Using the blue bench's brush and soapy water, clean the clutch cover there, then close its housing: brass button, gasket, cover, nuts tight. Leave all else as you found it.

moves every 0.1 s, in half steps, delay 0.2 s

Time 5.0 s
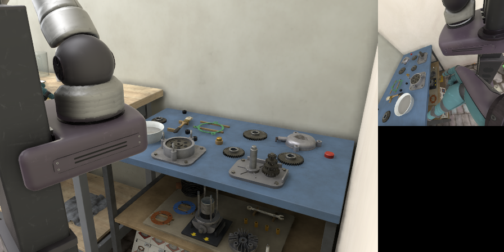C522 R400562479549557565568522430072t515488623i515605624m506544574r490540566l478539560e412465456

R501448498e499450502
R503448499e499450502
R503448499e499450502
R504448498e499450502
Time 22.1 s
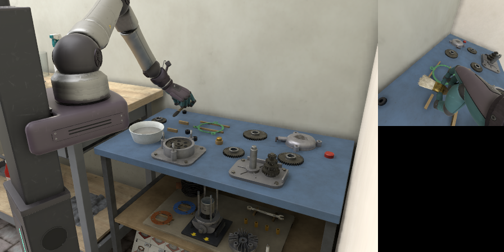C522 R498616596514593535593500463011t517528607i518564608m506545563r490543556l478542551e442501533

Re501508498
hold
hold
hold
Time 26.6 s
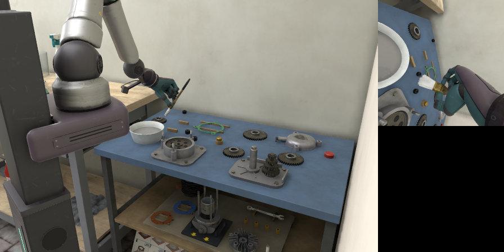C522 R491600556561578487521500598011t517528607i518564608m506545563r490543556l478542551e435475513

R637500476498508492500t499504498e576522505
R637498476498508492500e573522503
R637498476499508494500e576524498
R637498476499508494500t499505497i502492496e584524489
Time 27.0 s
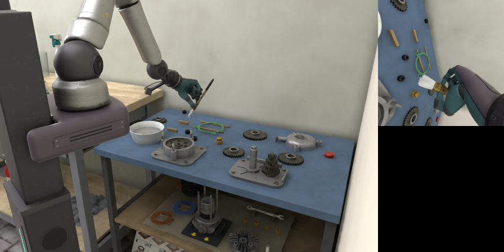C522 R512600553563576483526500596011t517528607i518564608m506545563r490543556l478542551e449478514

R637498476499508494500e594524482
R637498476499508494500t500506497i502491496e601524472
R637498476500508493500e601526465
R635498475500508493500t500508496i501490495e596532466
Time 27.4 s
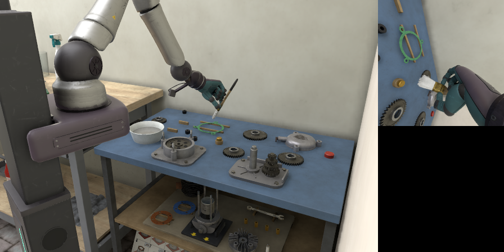C522 R538600549565573478532500595011t517528607i518564608m506545563r490543556l478542551e463482513

R635498475497508493500e588536466
R635498478497508493500e581542470
R635498478499508494500e577548472
R635498478499508494500e570552475
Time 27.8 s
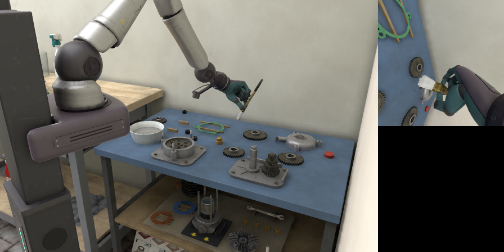C522 R562600545566570474536500593011t517528607i518564608m506545563r490543556l478542551e479487507

R637498476499508494500e561560485
R637498476497508493500
R637498476498508492500
R635498478498508492500
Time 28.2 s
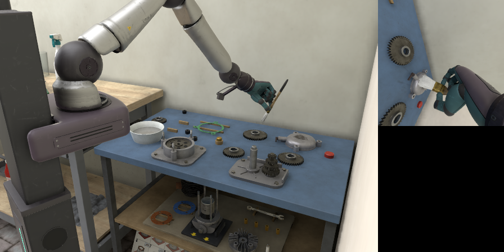C522 R583600541567568470540500591011t517528607i518564608m506545563r490543556l478542551e491495503

R635502475499508494500
R632508476499508494500
R617526480499506494500
R594544489499504494500
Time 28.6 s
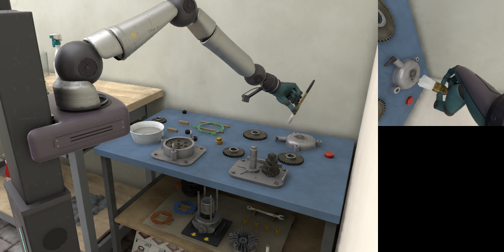C522 R610600536567565465546500589011t517528607i518564607m506545563r490543556l478542551e498510504

R559556499
R528556505
R508544506
R500528500
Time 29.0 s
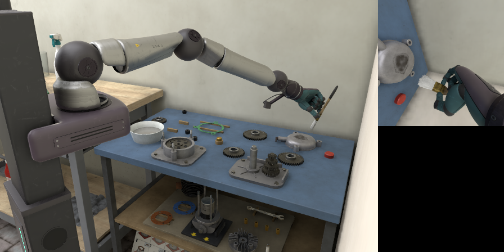C522 R628606533567563462549500587011t517528607i518564607m506545563r490543556l478542551e502536506

hold
R497502498
hold
hold
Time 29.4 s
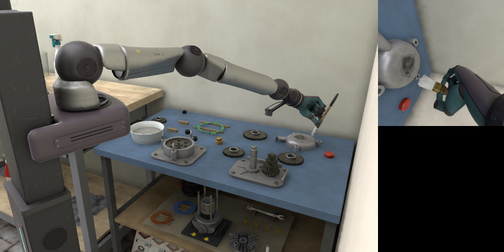C522 R629612534568563462549500587011t517528607i518564607m506545563r490543556l478542551e503546504

hold
hold
R495498497
hold
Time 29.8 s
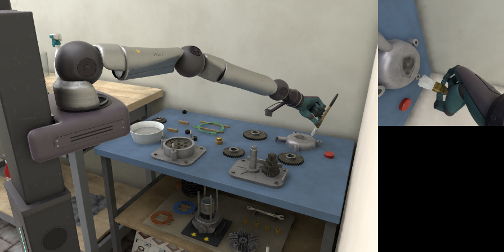C522 R629613534568563462549499587011t517528607i518564607m506545563r490543556l478542551e503546504

hold
hold
hold
hold
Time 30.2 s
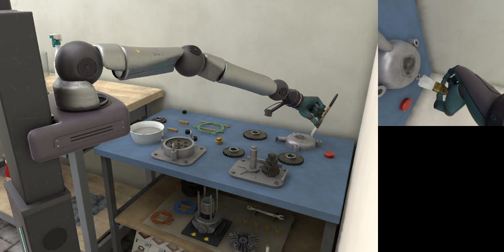C522 R629613534568563462549499587011t517528607i518564607m506545563r490543556l478542551e503546505

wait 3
R493498500499498497500
R487500505497494493500
R478502512495490487500
R470506516491486482500
R461510522488484478500
R458510527488480475500
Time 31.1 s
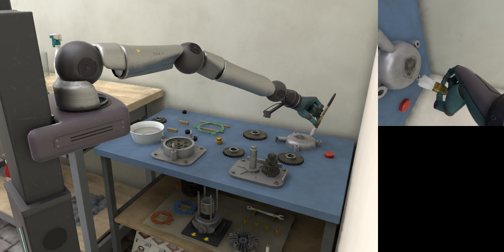C522 R628613535571560463546499589011t517528607i518564607m506545563r490543556l478542551e502543506

R459508528491482477500
R466506525493484481500
R477508516495488487500t500507496i502492497
R484508509496492492500t500504497i501494499r500500499
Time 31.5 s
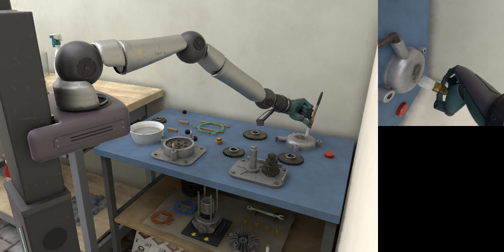C522 R622614539582547467537500593011t517528607i518564607m506545563r490543556l478542551e504534503

R493510503i501495499
R495508497t499503497
R493506481r500500501
R490502469m500500501
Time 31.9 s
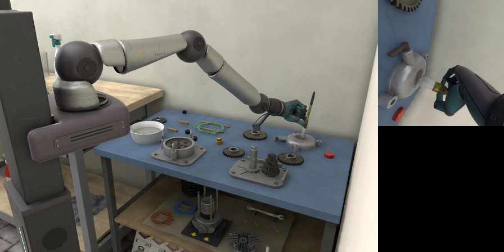C522 R619615542586541471532500595011t517528607i518564608m506545563r490543556l478542551e504535504

R492498476
R498498496
R506498523
R511500541
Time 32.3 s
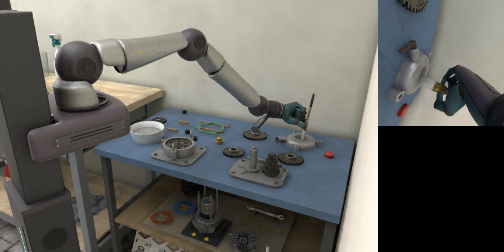C522 R618616539586541471532500595011t517528607i518564609m506545563r490543557l478542551e505533502

R513498542
R507498529
R497498501
R488498475
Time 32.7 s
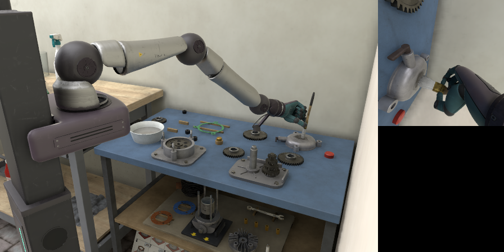C522 R620617544586541471532500595011t517528607i518564609m506545564r490543557l478542551e504537504

R483498454
R481498453
R489498471
R498498496
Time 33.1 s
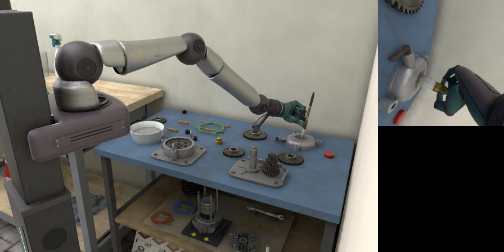C522 R619617542586541471532500595011t517528607i518564609m506545564r490543557l478542551e504535504

R506498523
R510498543
R510498543
R506498531t501503498i501494497
